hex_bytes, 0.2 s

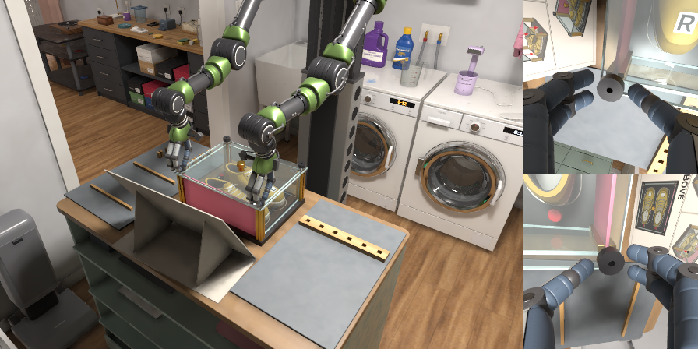R -272 713 1135, -9 97 -21, -37 -23 -90, 32, tips 0 -25 145, 12 24 146, -12 24 147. L -3 713 951, -13 97 -19, 54 23 81, 33, tips 0 26 146, 12 -24 147, -12 -24 147. Base. Camera 1748, 0 55 83, 100 0 0

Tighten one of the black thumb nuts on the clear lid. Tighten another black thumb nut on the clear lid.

7F18067FE8069302CFBE98008008008008008008008008008167FD8047FE6D12CCBCB800800800800800800800800800800800800
